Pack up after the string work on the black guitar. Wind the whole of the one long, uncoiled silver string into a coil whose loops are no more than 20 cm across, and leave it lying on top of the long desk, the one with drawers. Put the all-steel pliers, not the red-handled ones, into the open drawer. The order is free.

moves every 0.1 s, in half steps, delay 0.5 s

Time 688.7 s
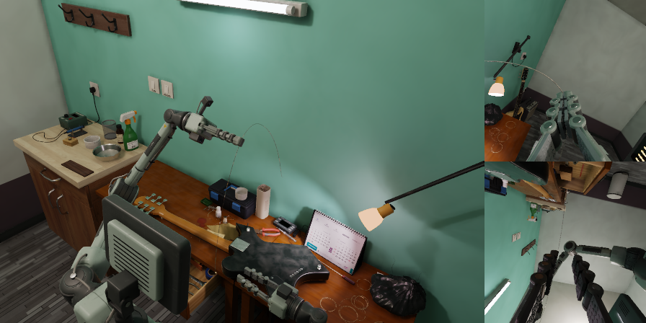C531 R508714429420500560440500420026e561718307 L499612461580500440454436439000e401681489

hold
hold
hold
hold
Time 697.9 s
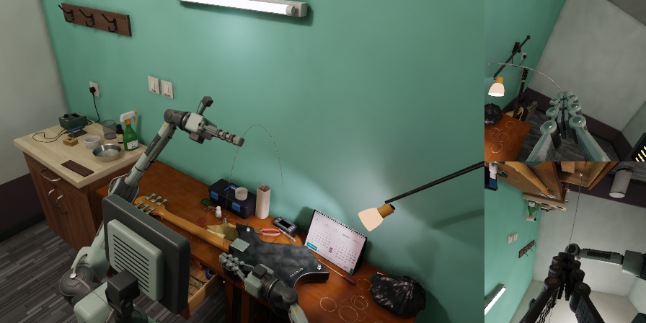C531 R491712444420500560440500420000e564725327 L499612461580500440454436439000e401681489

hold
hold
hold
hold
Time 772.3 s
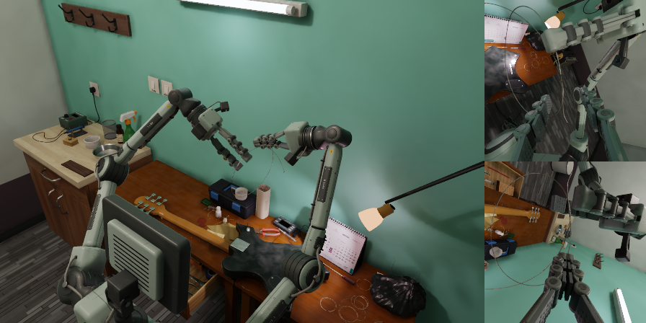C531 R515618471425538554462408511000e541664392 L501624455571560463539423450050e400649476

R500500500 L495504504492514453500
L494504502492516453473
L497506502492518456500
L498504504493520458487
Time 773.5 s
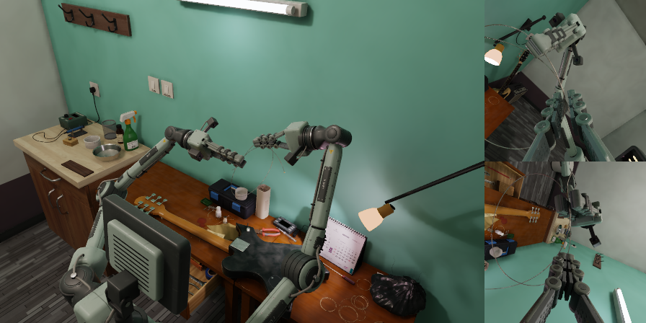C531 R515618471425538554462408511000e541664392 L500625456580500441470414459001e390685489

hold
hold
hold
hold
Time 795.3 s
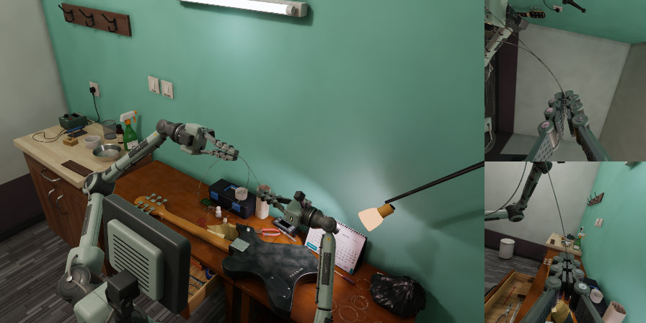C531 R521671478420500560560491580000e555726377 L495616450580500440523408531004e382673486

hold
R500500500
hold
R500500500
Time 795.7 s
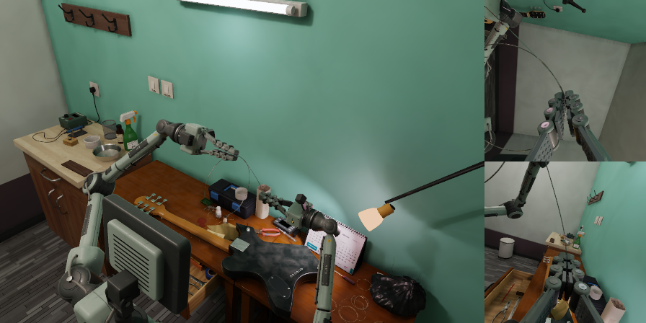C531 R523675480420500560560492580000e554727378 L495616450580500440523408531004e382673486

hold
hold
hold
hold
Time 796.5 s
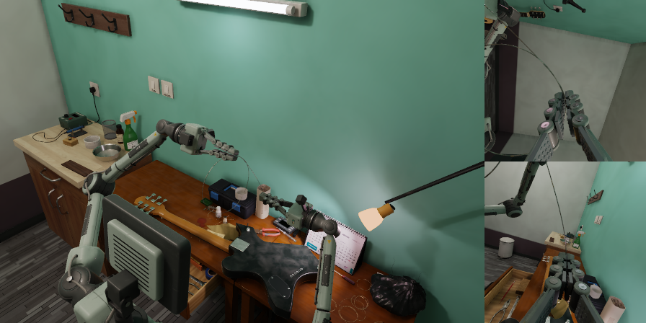C531 R523676480420500560560492580000e554727378 L495616450580500440523408531004e382673486

hold
hold
hold
hold
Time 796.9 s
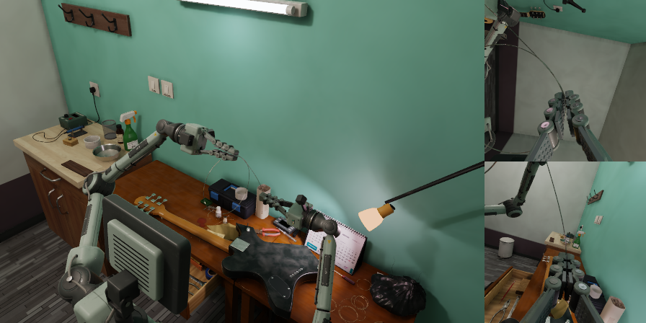C531 R523676480420500560560492580000e554727378 L495616450580500440523408531004e382673486

hold
hold
hold
hold
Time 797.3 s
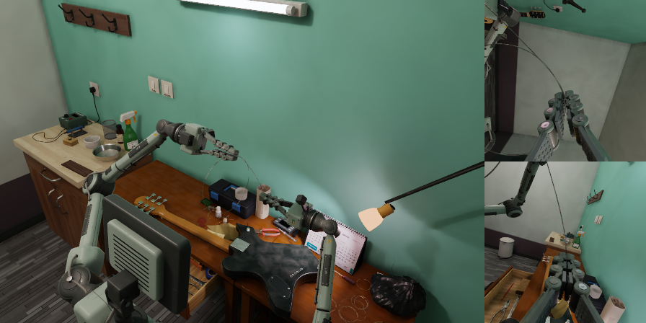C531 R523676480420500560560492580000e554727378 L495616450580500440523408531004e382673486

R504508505
R506518511497500502500
R509528516495500504500
R513532518495500504500
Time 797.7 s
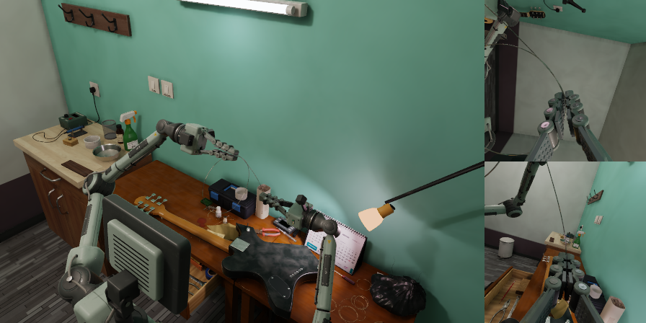C531 R523676480420500560560492580000e554727378 L495616450580500440523408531004e382673486

R514534519494500505500
R513534520494500505500
R510528517495502504500
R507522512497502502500 L500500500500500500495
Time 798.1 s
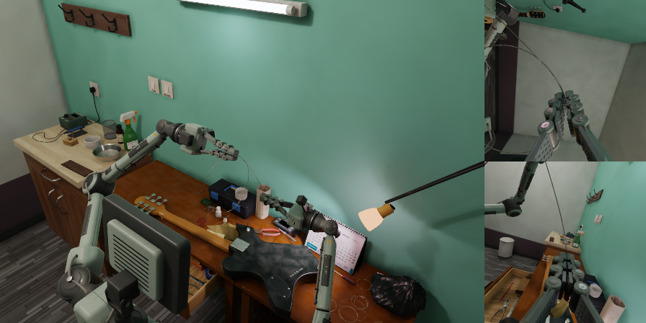C531 R524678482420500560560493580000e553728379 L495616450580500440523408531004e382673486

R505512506 L499502498
hold
R499494498497500502500
R496490495494500505500
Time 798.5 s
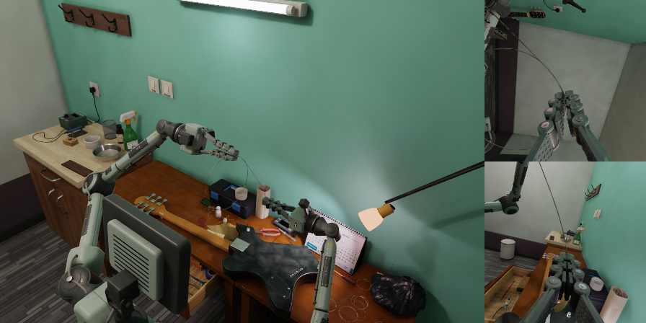C531 R527686486420500560560499580000e552729380 L495616450580500440523408531004e382673486

hold
hold
R500500500
hold
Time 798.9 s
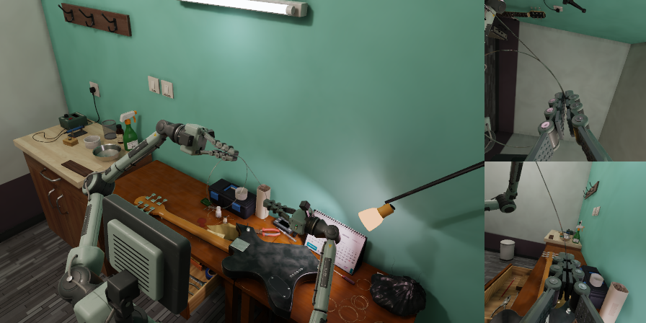C531 R527688487420500560560500580000e552730380 L494617450580500440523408531001e381673486

hold
hold
hold
hold
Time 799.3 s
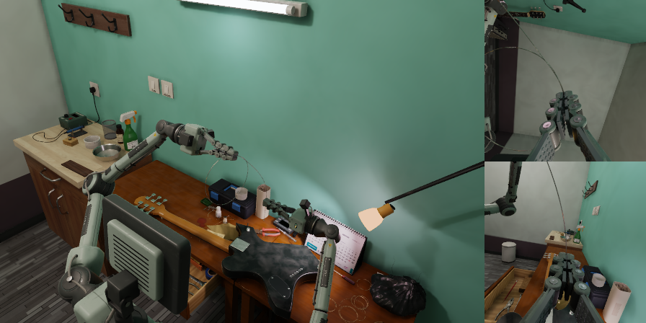C531 R527687486420500560560503580000e552729380 L494616450580500440523408531000e381673486

hold
hold
hold
hold
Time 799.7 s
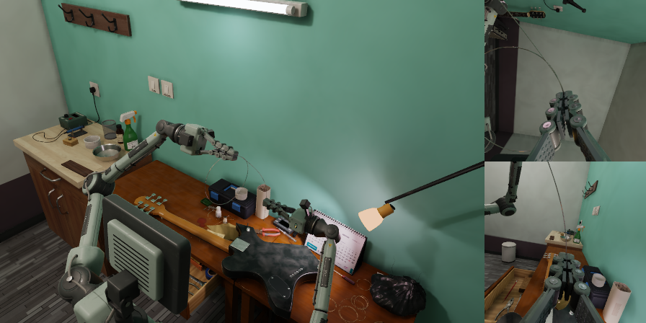C531 R527686486420500560560503580000e552729380 L494616450580500440523408531000e381673486

hold
R500500500498500501500
R499498498494500505500 L501502502506500498500
R496496495488500507500 L500504503512500493500
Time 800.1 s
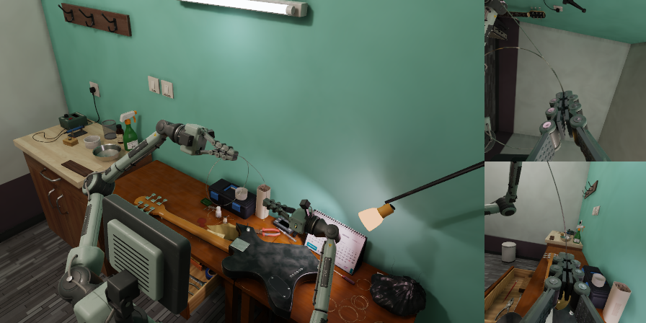C531 R527687486420500560560503580000e552729380 L494616450580500440523408531000e381673486

R492496493481500512500 L499504506518498487500
R490494490472500516500 L499506508524498482500
R488492487466500521500 L498508511530498477500
R486490485461500524500 L500508513535496474500
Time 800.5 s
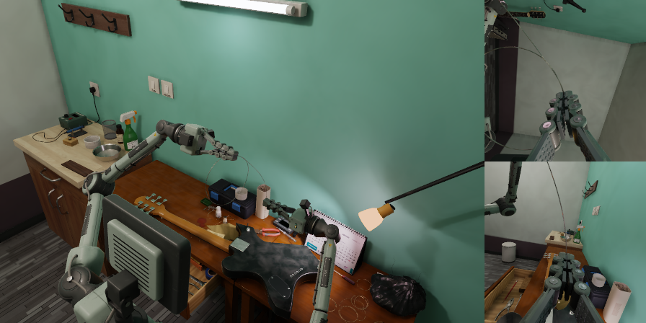C531 R527687486420500560560505580000e552729380 L494617450580500440523408531000e382673486

R485488484456500525500 L498508514537496472500
R485484484455498526500e510484493 L498510514538496471500
R485482484456498528500 L498510514538496471500
R484482485456498528500 L499510516538496471500
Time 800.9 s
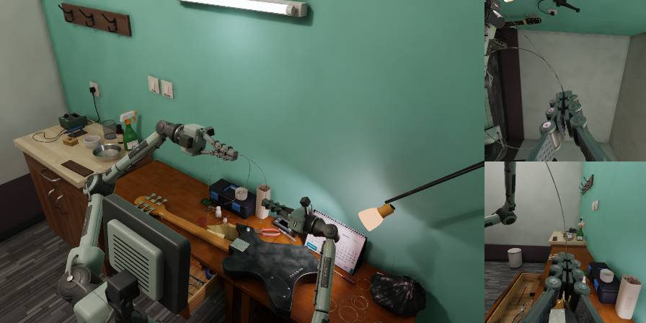C531 R525685484420503560558529576000e554728377 L494618452581500442509401513000e382675487

R484476482456496528500 L500510513537496470500
R483474480456496528500 L498508511537496470500
R484472482456496528500 L500508513537496470500
R484468482458496527500 L501510514537496470500
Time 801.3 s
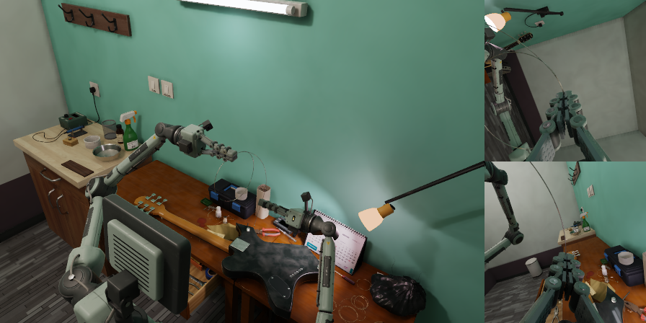C531 R522682481419506558550559563000e557724375 L494620454583499444490401487000e382680488

R484466482458496527500 L501510514537496470500
R484464482457494530500 L498510514537498470500
R484462482457494530500 L498510514534498469500
R484462485459494528500 L499510516534498469500
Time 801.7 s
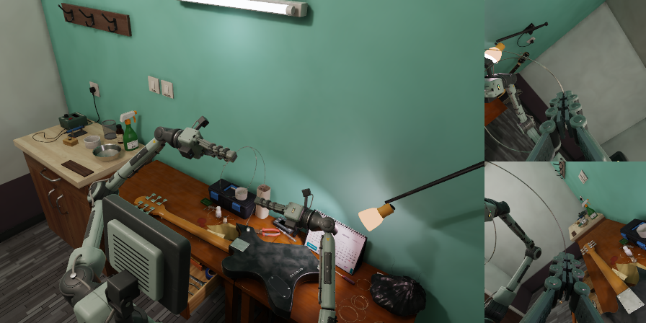C531 R518676477416507554531588536000e559719374 L494622458584495446467416456000e383686489

R485464486464496525500 L498508511532498473500
R489470488470496523500 L500506507524500479500
R495480494476494531500 L501504504513500488500
R500492500476494541500
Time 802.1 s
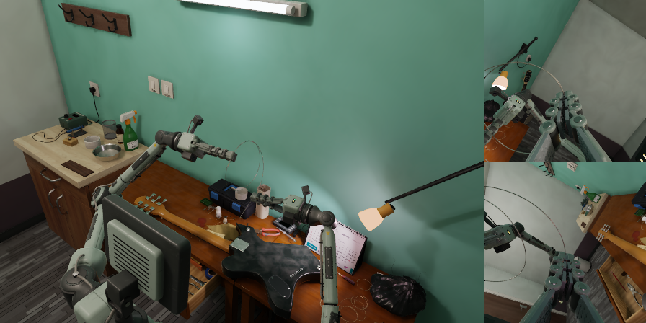C531 R515669473413506549512599510000e560714374 L493624460584491446453438437000e385693490

R500496500466498541500
R499492498452502536500
R499488496444504535500
R500490497442506536500
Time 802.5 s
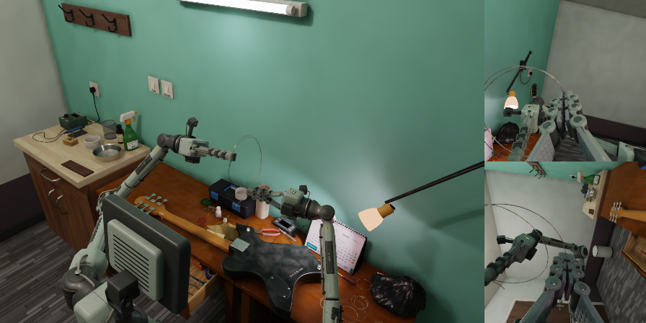C531 R512662470411501545493598484000e560712374 L493626463582488445445461426000e388698490

R502492499442506536500
R500492497442504536500
R500490497441504534500
R499490498441506532500
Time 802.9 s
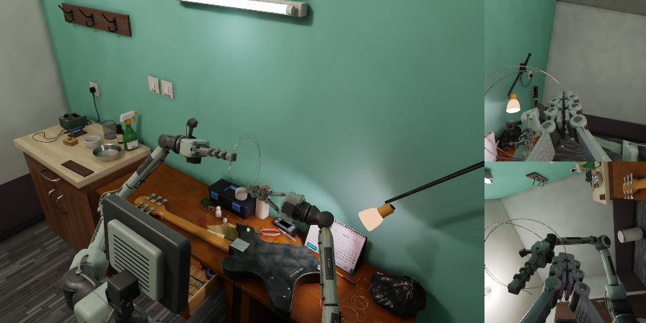C531 R511661470412488547465583456000e562714369 L493626463582487445445462426000e388698490

R497490500446506521500
R496492501452506503500
R492494503456506475500
R488496504458506454500
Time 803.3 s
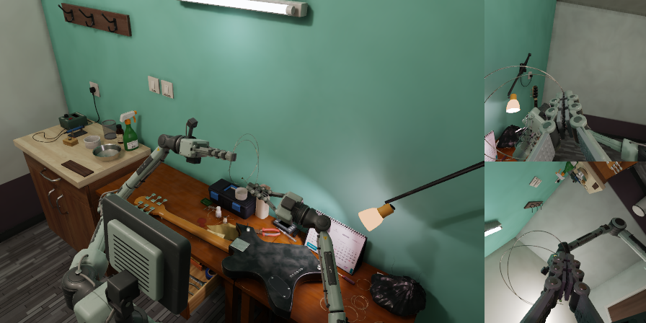C531 R511659470418488555445544429000e565708362 L493626463582487445445462426000e388698490

R486496505461506444500
R489498506461504442500
R492496506460504443500
R491494504465506444500
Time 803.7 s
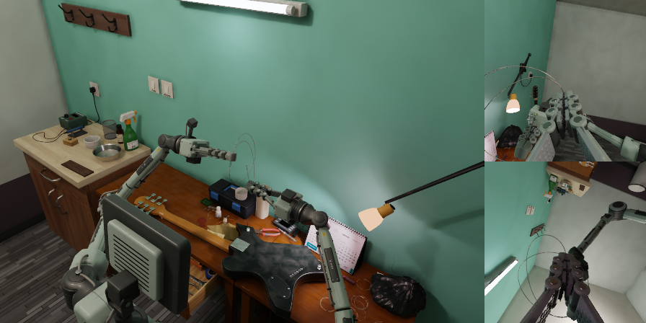C531 R511657470421504562439509421000e567692358 L493626463582487445445462426000e388698490

R490496503486506451500
R491500502508506457500
R493506500534504465500
R493506500553502470500
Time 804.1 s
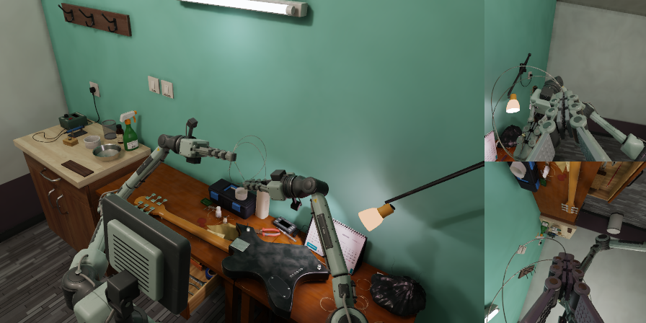C531 R508656471435552555440510421000e557665367 L494626463582487445445462426000e388698490

R495506496561500472500
R493504498564498472500
R490504497564498472500
R492504496562500473500
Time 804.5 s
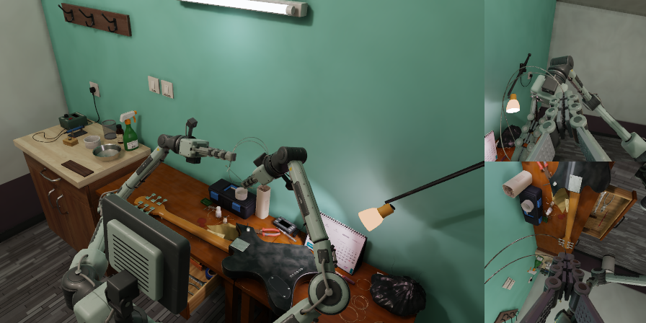C531 R507655472461574556442527423000e552654366 L493626463582487445445462426000e388698490

R494504495556500478500
R493506498551498484500e528568487
R494506499544498492500e529588508
R497504502534500499500e524594522
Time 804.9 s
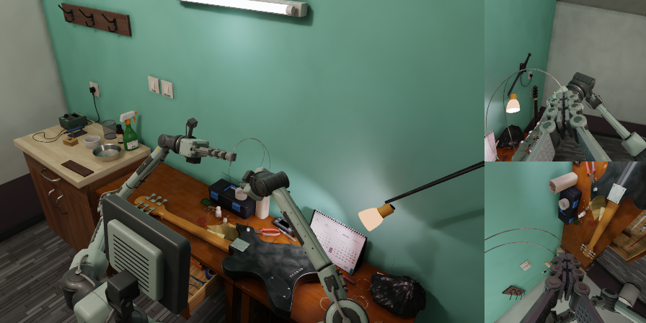C531 R505657472475548584453570447000e560661350 L493626463582487445445462426000e388698490

R498500501528500504500e519616536
R501502502526502505500e511630544
R505504504528502507500e500624540 Le498500501
R502502503528502507500e490620537
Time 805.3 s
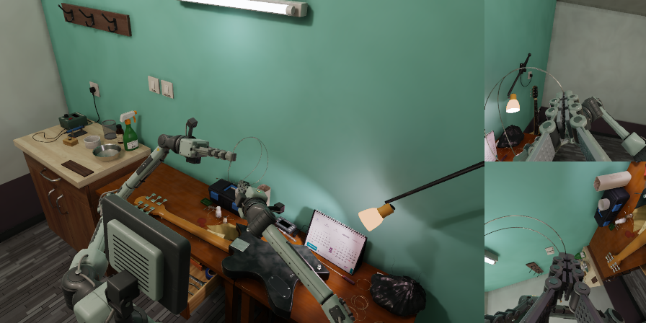C531 R503658471480513597465592481000e565674345 L493626463582487445445462426000e388698490

R500502503530500507500e477624540
R500502503530500507500e461642544
R498502504530502507500e432670559
R500502503533502508500e390692567
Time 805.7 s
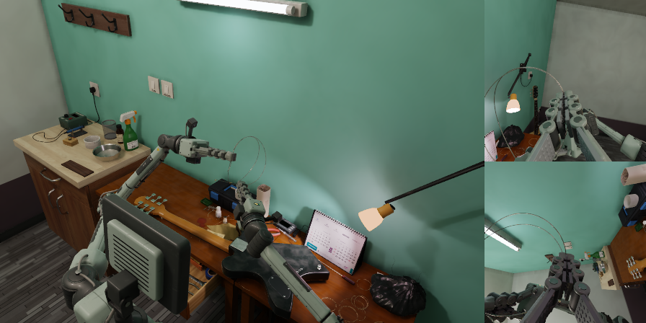C531 R503658471480491598462593501000e568699353 L493626463583487445445462426000e387698490

R504504502537502510500e358690561
R508506501534504509500e364646542
R507504502522504506500
hold
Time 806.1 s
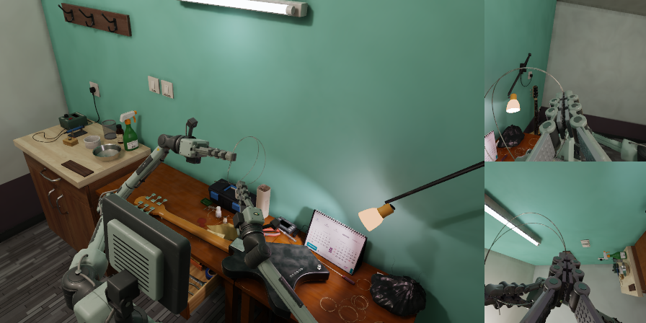C531 R503658471481469593458588521000e559729363 L493626463583487445445462426000e387698490

R501500502
hold
hold
hold
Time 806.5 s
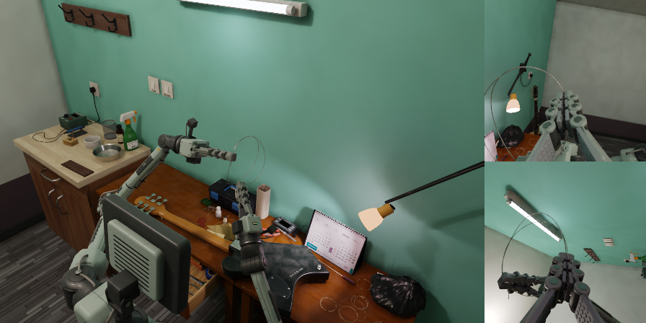C531 R503659471484447583453578541000e536758372 L493626463582487445445462426000e387698490

hold
hold
hold
hold
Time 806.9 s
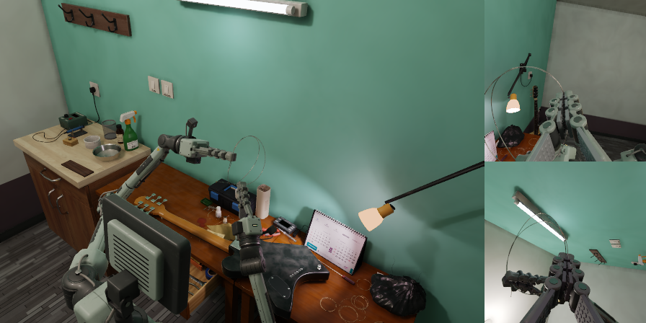C531 R503659471485445582453577543000e535759372 L493626463582487445445462426000e387698490

hold
R500500500500500500514
hold
hold
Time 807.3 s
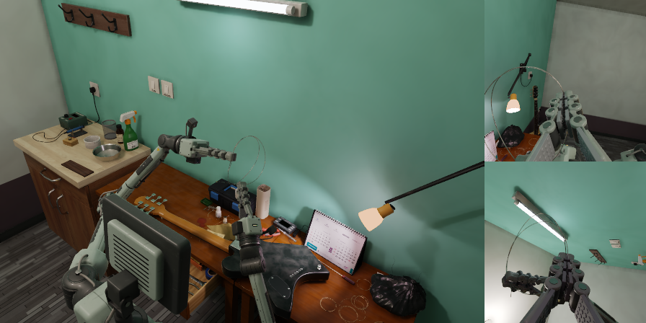C531 R503659471485445582453577543000e535759372 L493626463582487445445462426000e387698490

hold
hold
hold
hold
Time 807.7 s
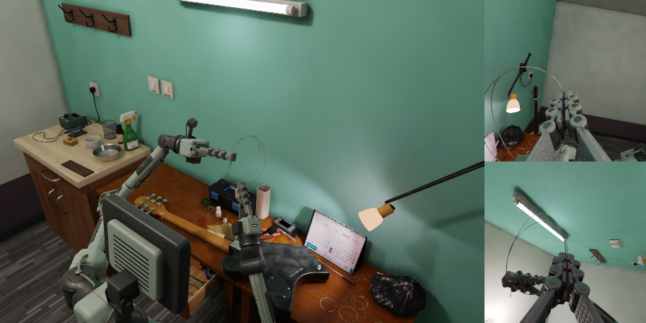C531 R503659471485445582453577543000e535759372 L493626463582487445445462426000e387698490

hold
R500502500
R501504494 L498494507
R502506489e491512492 L496490515
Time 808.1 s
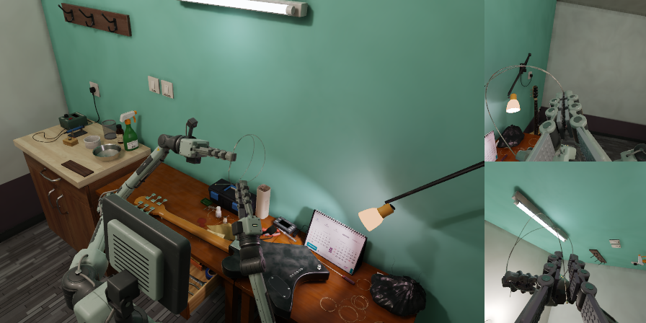C531 R503659471485445582453577543014e535759372 L493626463582487445445462426000e387698490

R503508488e488516491 L496486518
R502510489497500500506e493512490 L498488517
R506508491484500499500e511492494 L498492511
R509506496468498497500e529468506
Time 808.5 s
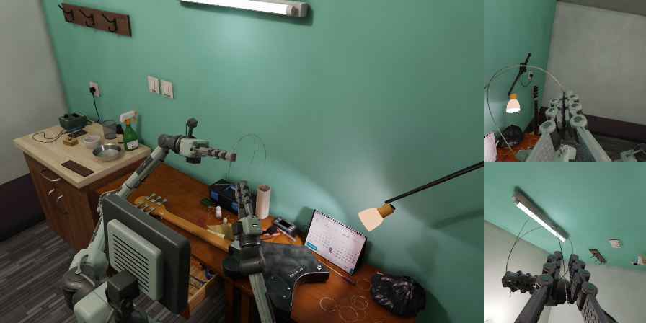C531 R503659471485445582453577543014e535759371 L493626463582487445445462426000e388698490

R512508499451496494500e556436515
R514512499437494492500e583396518 L499500498
R518512497431494492500e589370516 L496498498
R518512494433494490504e575366514 L492496496
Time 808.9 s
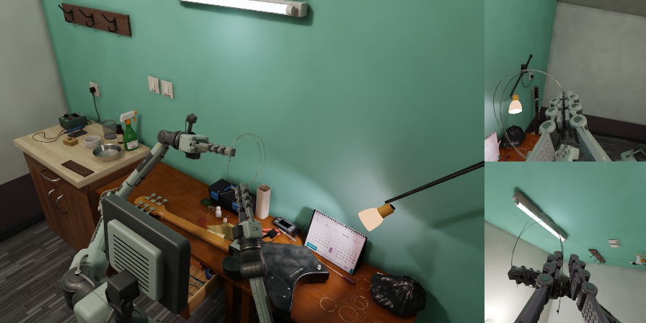C531 R504661468485447584453578541014e534761370 L493623467582487445445462426000e389696490

R518512497447488490500 L489496496
R517510500466478488500 L488496494498500501500
R517506502489466488500 L490496493
R515502504509456488500 L490496493498500501500
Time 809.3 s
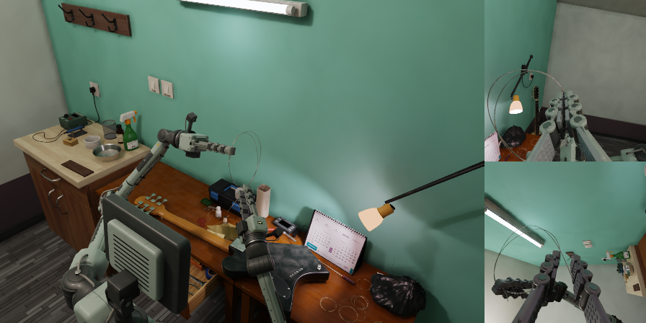C531 R507663468480484597456590506020e550741373 L492623467582487445445462426000e388696490

R516500505524448489500 L489496496
R515500506536444491500e466548525 L488496494
R516500508540442490500e459536546 L488496494498500501500
R516500508542444489500e460512560 L488496494
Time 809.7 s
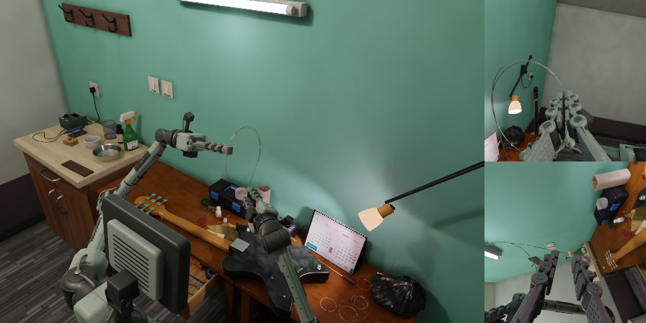C531 R511665467469519593466589471024e557726373 L490622465583487445445462426000e386696490

R514498509542452486500 L489496496
R513500510543462480500 L492496496
R514500515545476474500 L495498496
R514498519549488468500 L495498496
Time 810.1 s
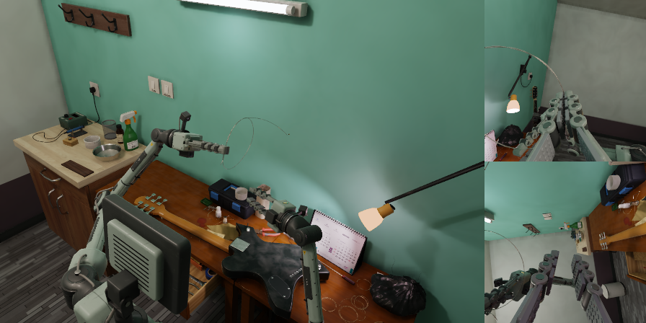C531 R514666468435506576484596479024e551734378 L487621464583487445445461426000e384695490

R512498523554498465500 L496498498498500501500
R514500525558506461500
R515500526560510460500
R515498526563510460500e492488516
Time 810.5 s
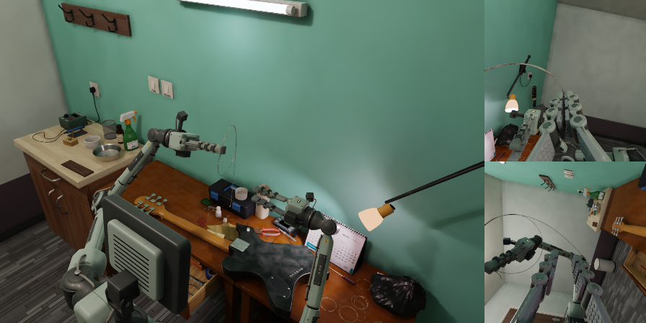C531 R518666471413496549499600508024e545730389 L486620463583487445445460426000e383695490

R513498528563510460500
R515500526562510459500
R515498524562508459500
R514498525561508462500
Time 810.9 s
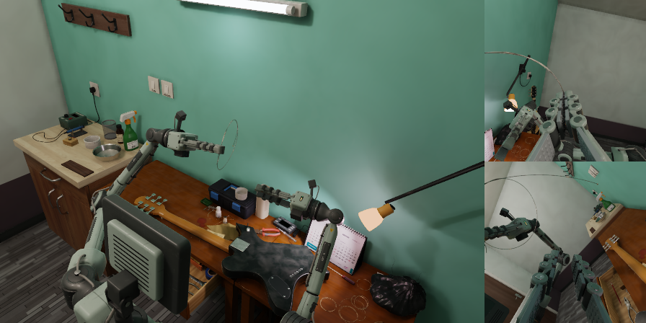C531 R521665476412500547525584547024e545724393 L485620463583487446446459427000e382695490

R514498525558508464500
R514500525554508465500
R512500519542506473500
R508500514528504481500e490500507
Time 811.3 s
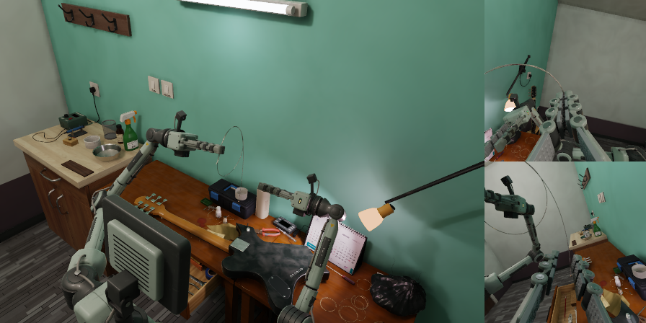C531 R524665481416503554549543576024e543722396 L485620463583487446446459427000e382695490

R505500506516504491500
hold
R500500500
hold
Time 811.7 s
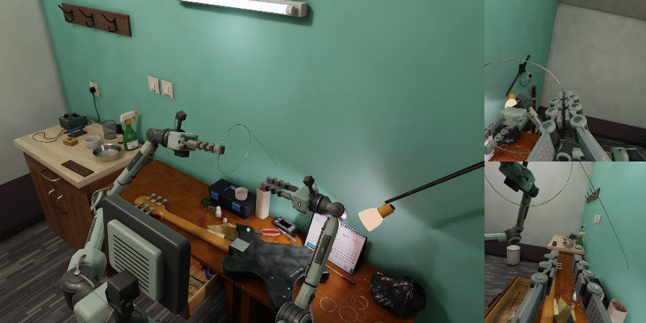C531 R527665487419501559558494581024e542721397 L485620463583487446446459427000e382695490

hold
hold
hold
hold
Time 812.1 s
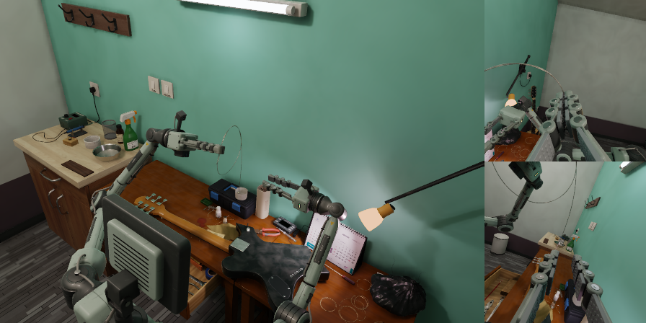C531 R528665488420500560559482579024e541721398 L485620463583487446446459427000e382695490

hold
hold
hold
hold
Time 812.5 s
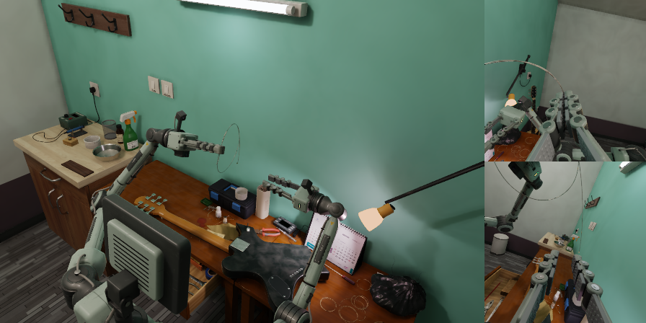C531 R528665488420500560559483579024e541721398 L485620463583487446446459427000e382695490

hold
hold
hold
hold
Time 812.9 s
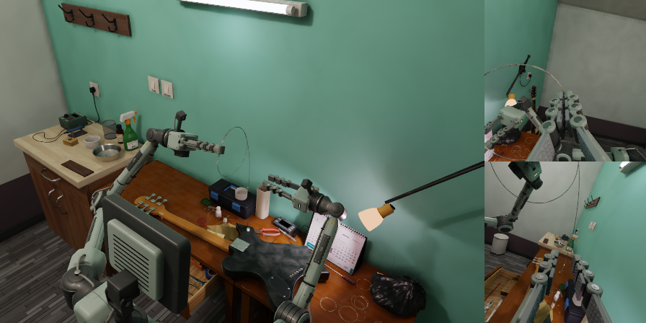C531 R528665488420500560559483579024e541721398 L485620463583487446446459427000e382695490

hold
hold
hold
hold
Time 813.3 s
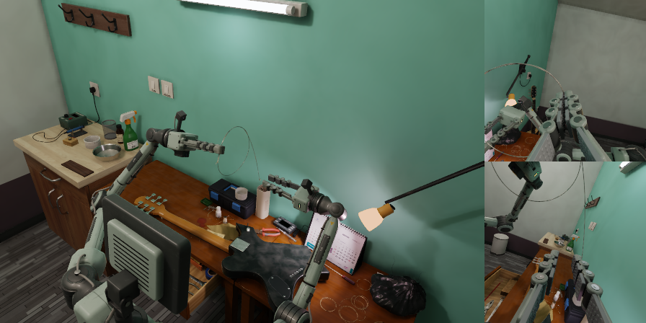C531 R528665488420500560559483579024e541721398 L485620463583487446446459427000e382695490

hold
hold
hold
hold
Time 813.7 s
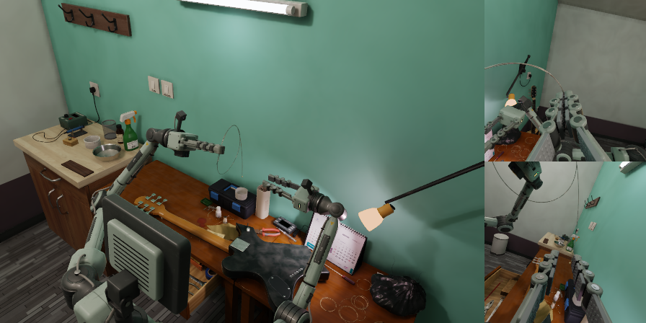C531 R528665488420500560559483579024e541721398 L485620463583487446446459427000e382695490

hold
hold
hold
hold
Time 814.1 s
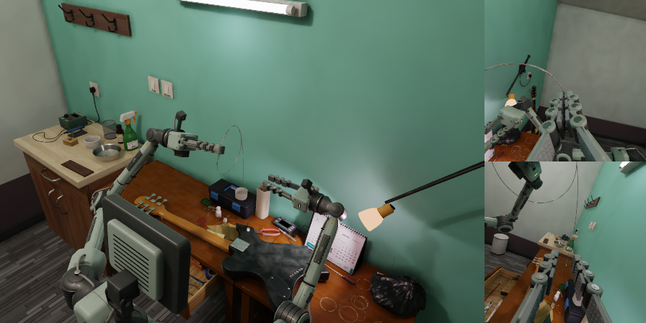C531 R528665488420500560559483579024e541721398 L485620463583487446446459427000e382695490

hold
hold
hold
hold
